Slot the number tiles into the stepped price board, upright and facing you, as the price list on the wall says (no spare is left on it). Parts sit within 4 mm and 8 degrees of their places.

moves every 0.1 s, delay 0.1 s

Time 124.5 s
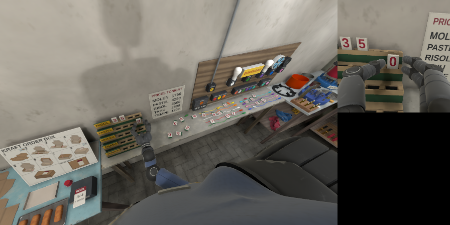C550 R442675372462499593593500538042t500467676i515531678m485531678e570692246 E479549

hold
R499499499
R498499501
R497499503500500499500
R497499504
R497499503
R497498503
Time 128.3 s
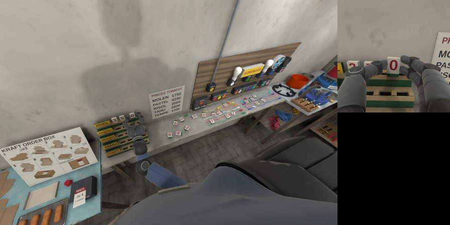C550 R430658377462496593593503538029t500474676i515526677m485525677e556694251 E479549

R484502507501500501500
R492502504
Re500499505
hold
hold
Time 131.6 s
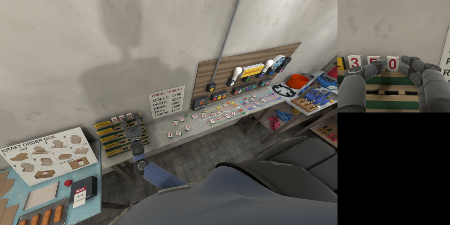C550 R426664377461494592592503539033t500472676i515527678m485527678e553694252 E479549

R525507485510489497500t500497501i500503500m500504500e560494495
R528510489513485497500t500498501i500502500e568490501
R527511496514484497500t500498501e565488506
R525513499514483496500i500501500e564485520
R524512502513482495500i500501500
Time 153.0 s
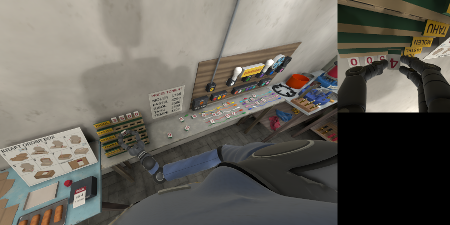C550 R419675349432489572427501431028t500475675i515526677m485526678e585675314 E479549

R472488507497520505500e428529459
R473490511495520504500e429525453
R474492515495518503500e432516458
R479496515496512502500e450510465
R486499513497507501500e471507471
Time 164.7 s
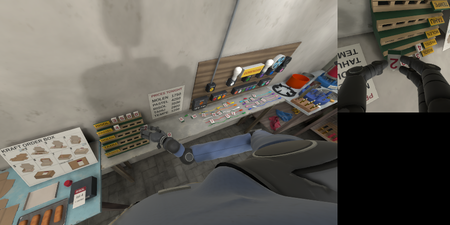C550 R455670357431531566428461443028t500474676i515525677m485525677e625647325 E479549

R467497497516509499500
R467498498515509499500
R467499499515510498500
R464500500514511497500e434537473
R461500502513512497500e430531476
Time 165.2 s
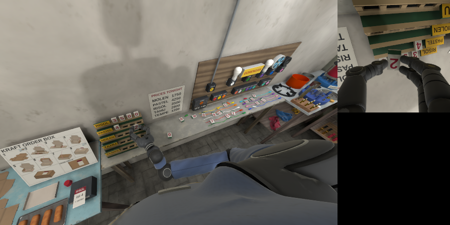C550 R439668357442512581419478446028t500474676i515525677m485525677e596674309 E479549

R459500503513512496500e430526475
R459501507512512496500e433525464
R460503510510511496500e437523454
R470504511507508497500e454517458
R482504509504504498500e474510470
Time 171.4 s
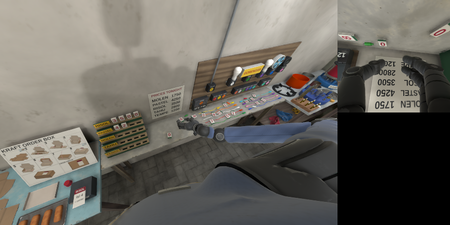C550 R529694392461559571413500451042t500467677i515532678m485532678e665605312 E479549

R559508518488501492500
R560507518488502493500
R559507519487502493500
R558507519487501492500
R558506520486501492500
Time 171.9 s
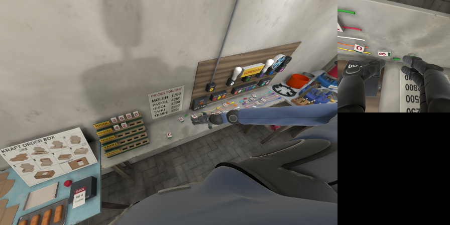C550 R561699403471577558412502453042t500467677i515532678m485532678e673577313 E479549

R559505520485502493500
R558505519485502493500
R558505520485502493500
R558505519485502493500
R558505520485502493500
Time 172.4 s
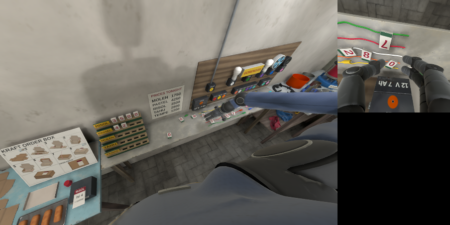C550 R594703413483592536410501456042t500467677i515532678m485532678e674568314 E479549

R558506519486502493500
R557506519486503493500
R557507518486503494500e484526522
R555507518487502494500e481530524
R549507517489502494500e479530525
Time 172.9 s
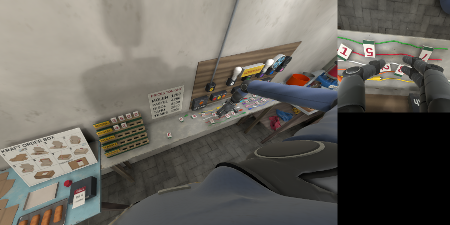C550 R626706423494599512408500460042t500467677i515532678m485532678e669575319 E479549

R539509512491502495500
R524507508494501497500
R511506503497500498500
R503504501499499498500
R499503500
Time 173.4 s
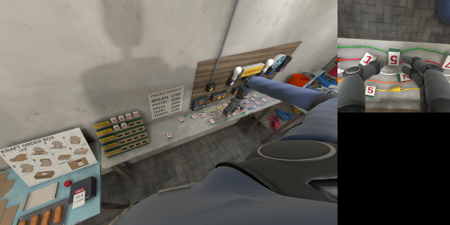C550 R642710427499600500407499463042t500467677i515532678m485532678e662585327 E479549

hold
R499500499
hold
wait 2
R499502498500501500500
R499507498
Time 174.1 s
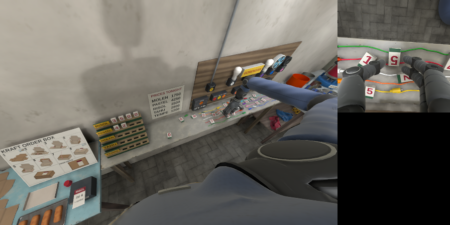C550 R642711428500600500408500462042t500467677i515532678m485532678e661586328 E479549

R499510498
R499509499t500502500i500498500m500498500
R499507499t500504499i500497500
R499504499t500502500i500498500
R499501499t500505499i500497499m500497499
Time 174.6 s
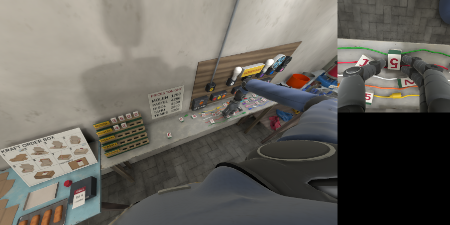C550 R642716427500600500407500463040t500468676i515531678m485531678e660588329 E479549

Rt500509498i500493499m500493499
Rt500511497i500492498m500492498
Rt500513496i500490498m500490498
Ri500490498m500491498
Rt500512497i500489498m500490498
hold
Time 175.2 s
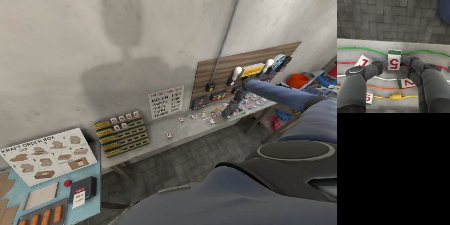C550 R642717428500600500407500463029t500475675i515526677m485526677e660589329 E479549

Rt500513496i500489497m500490497
Rm500489497
hold
R499498498
R499494498
R497489498501500500500
R492484497502500501500
R480481493505499502500
R468480489507498504500
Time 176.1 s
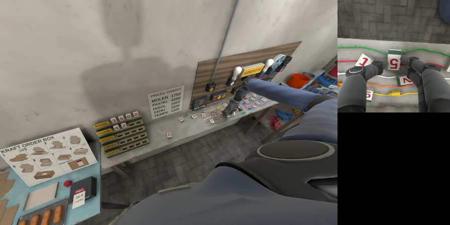C550 R641714427500600501407500463028t500475675i515526677m485525677e662586327 E479549

R454481485510498505500
R445482483512498507500
R440484482514497508500
R439486481514497508500
R438488480514498508500
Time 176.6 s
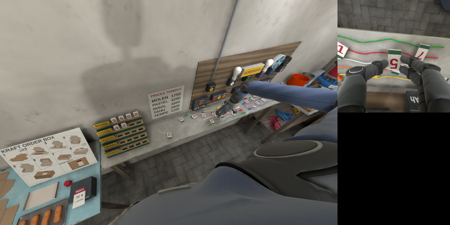C550 R616705421491598520409500459028t500475675i515526677m485525677e671573317 E479549

R438489480514498509500
R438490479515497509500
R439489479515498509500
R438490479515498509500
R438491479515498509500
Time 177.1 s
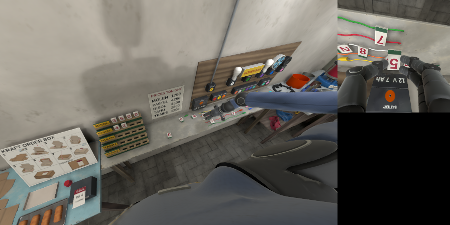C550 R584699411477587543411498455028t500475675i515526677m485525677e674566313 E479549

R438491479514499509500
R438490479514499509500
R438489480514499509500
R439490480513499508500e491540502
R439490479513499508500
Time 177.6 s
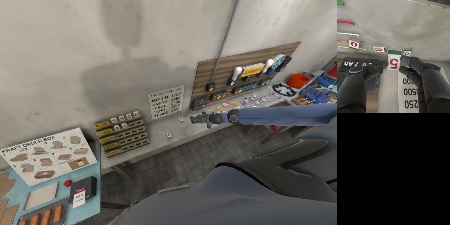C550 R551694401464570561412496453028t500475675i515526677m485525677e673578312 E479549

R438489480513499508500
R439489479512500508500
R439489479512500508500
R441490479511500507500e469570492
R442490481511501506500e464568494
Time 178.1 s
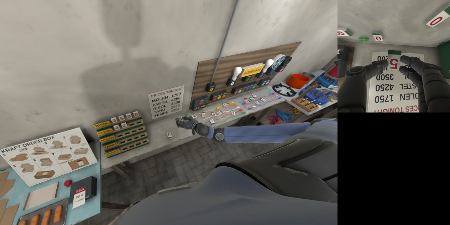C550 R519688391455551573413494451028t500475675i515526677m485525677e663609311 E479549

R444489482510501506500e459567491
R445489482510502506500e456568485
R447489482510502505500
R448489482509503504500
R449489482509503504500
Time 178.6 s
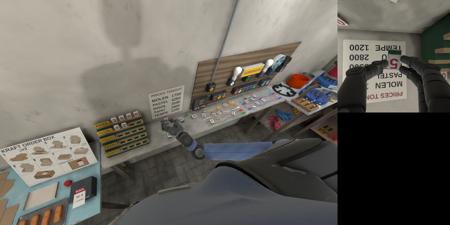C550 R490682382452533581413494451028t500475675i515526677m485525677e641645305 E479549

R449488483509503505500e443552480
R449489483509503504500e441547481
R448488483509504504500e438543480
R447488482509504504500e436538479
R445487483509504504500e434533480
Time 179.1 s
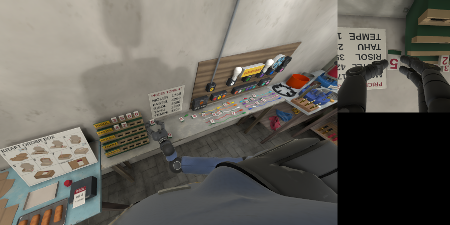C550 R463676374455516588411494455028t500475675i515526677m485525677e609673294 E479549

R444487484509504504500e432529482
R445487487509504503500e434523486
R451490493508504503500e442516492
R462494499506503502500
R475498504
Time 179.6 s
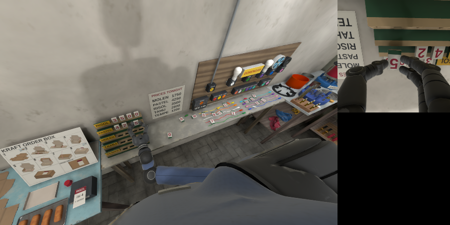C550 R436670367461499592408495461028t500475675i515526677m485525677e574688285 E479549

R487500506501500501500
R494500505
R497500503
hold
hold
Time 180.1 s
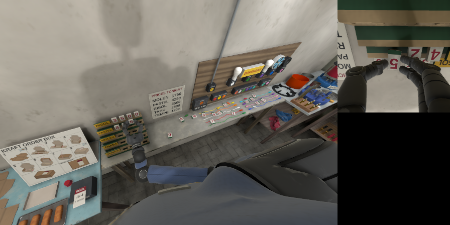C550 R428670370462496593408495462028t500475675i515526677m485525677e566689286 E479549

hold
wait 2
R499500499
R499502500501500499500
R500503501
R500503500500500499500
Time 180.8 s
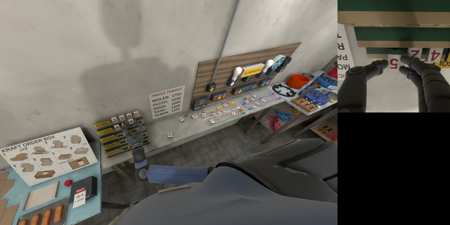C550 R428671370462496592408495462028t500475675i515526677m485525677e566689286 E479549

R500503499
R499502498
R499501499
R499501499
R500502499
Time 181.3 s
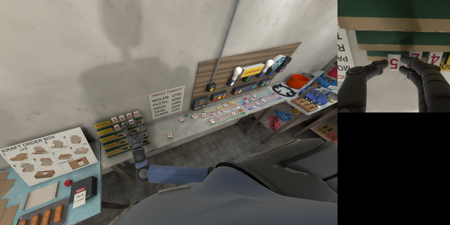C550 R428673371462496592408496462028t500475675i515526677m485525677e566689286 E479549

R500503499
R500504499
R499504499
R499504499t500509497i500492498m500492498
Rt500503499i500498499m500498499
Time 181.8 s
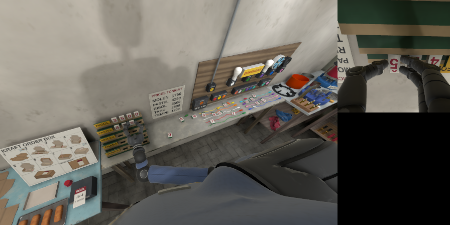C550 R428675371462496592408496462028t500475675i515526677m485525677e567689286 E479549

Rt500499500i500501500m500501500
Rt500499500i500502500m500502500
Rt500499500
hold
hold
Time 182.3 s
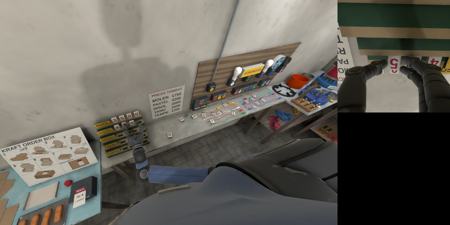C550 R428676371462496592408496462032t500473676i515527677m485528677e567689286 E479549

R500499496
R502499493
R506498489500498500500m500499500e512498501
R512499486500496500500t500497500i500503500m500502500e525496502
R523501488498490500500t500496500m500503500e551491496
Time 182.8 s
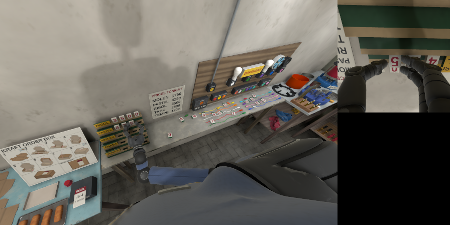C550 R429676369461496592408496461032t500473676i515528677m485528677e569689285 E479549

R531503490496485500500t500496500i500503500m500504500e573484492
R532504496495483500500t500497501e577477497
R528504501494483499500t500498501e571472508
R525505505494484499500m500501501
R525505507493484498500t500499500
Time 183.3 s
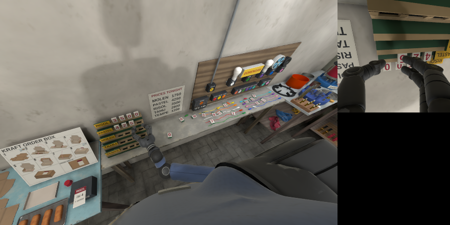C550 R442678365441503581420492441041t500468676i515531678m485531677e600680284 E479549

R526505510491485497500i500501501
R526505512489485496500
R526506513489485496500
R528506517487486494500
R531507522483487491500
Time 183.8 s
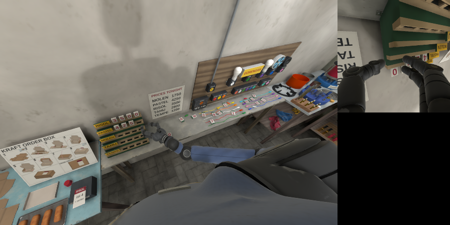C550 R455681370423518561437484424043t500467676i515532678m485532678e630656304 E479549

R534508526481488489500
R536510528480489487500
R537511530479491485500
R539511532478494482500
R540512534478497480500
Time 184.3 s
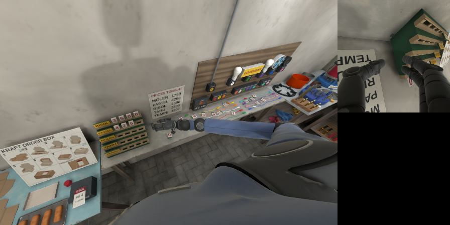C550 R473688382420549534447470421043t500467676i515532678m485532678e645625325 E479549

R542513536479500478500e488468540
R544514536481502475500
R546514535483505474500
R547515533485507473500
R547516531488508472500
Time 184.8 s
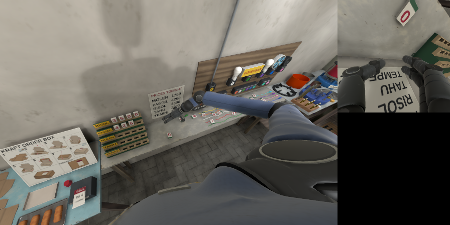C550 R497697400446583512433466434043t500467676i515532678m485532678e639610343 E479549

R546517530492509472500
R542517526495509474500e464492533
R536515520497508478500e470483531
R526512515499506483500e476481526
R516508509500503489500e483487518
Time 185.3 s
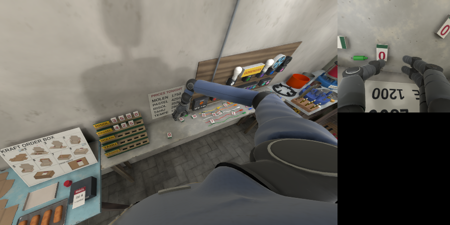C550 R521707414487599504414491449043t500467676i515532678m485532678e624605359 E479549

R507505504500501494500e489492511
R502503500e494493507
Re497495504
R499499499
hold
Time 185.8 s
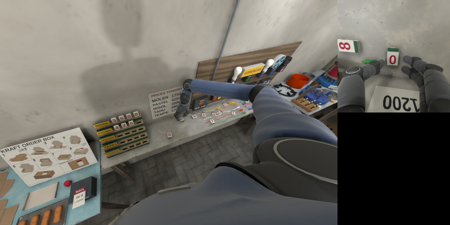C550 R526711416497600504413500451043t500467676i515532678m485532678e620599364 E479549

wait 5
R500498499
hold
hold
hold
R500503499500501500500e499499501
R501508499e499497502
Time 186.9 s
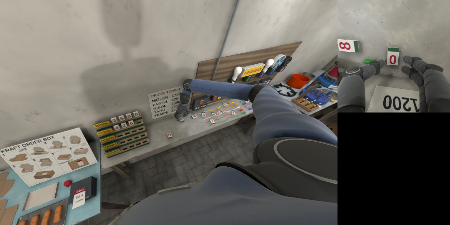C550 R526711417497600504413500452043t500467676i515532678m485532678e620599364 E479549

R501510499e499497502
R500509498i500499500m500499500e498498502
R499507498t500504499i500496499m500496499
R500505498t500501500i500499500m500499500
Rt500504499i500496499m500497499
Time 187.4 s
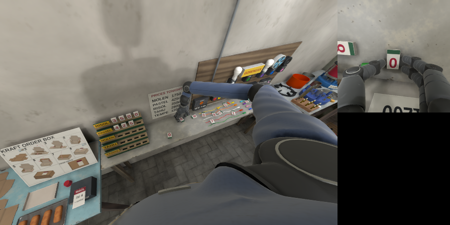C550 R526716416498600504412500452039t500468676i515530678m485530678e619598365 E479549

R500500499t500500501i500501500m500501500
Rt500503500i500496500m500496500
Rt500504500i500495500m500496500
Rt500504500i500491500
Rt500504500i500496500m500495500
Rt500499500i500501500
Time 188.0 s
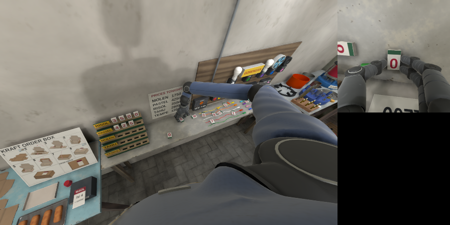C550 R526717417497600504412500452032t500472676i515526678m485527678e619598365 E479549

Rt500501500i500499500m500499500
Rt500506498i500495499m500497499
Rt500513496i500490497m500492497
Rt500516494i500488496m500489496
Rt500515495i500488497
hold
Rm500489497
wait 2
R500497499
R499494498
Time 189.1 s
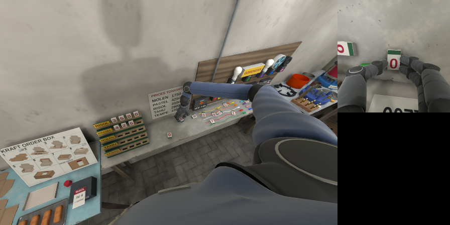C550 R527717417497600504412500452028t500474676i515525677m485525678e619598365 E479549

R497488497501500501500
R494483495502499503500
R486479490504498508500
R476476483506496514500
R466474476509495520500
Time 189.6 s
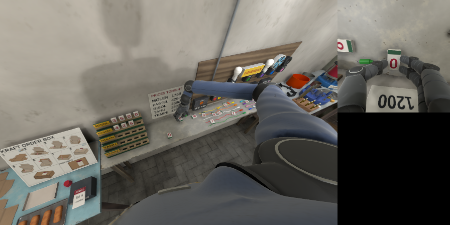C550 R522710414489599508413495450028t500474676i515525678m485525678e623596363 E479549

R459474471512494525500e543497466
R457476469515494526500
R457477468517494525500
R459478469518496523500
R461478470519498522500
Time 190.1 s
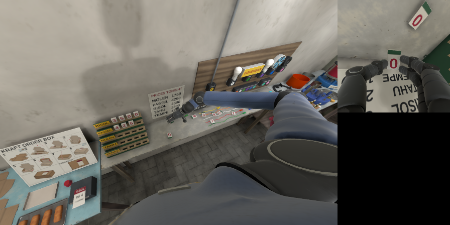C550 R499697400450582527426475438028t500474676i515525678m485525678e642596348 E479549

R463480471519500520500
R465481471519501517500e507526477
R466481472520502516500e499534480
R466481473520505515500e490546480
R466483473520507513500e480558479
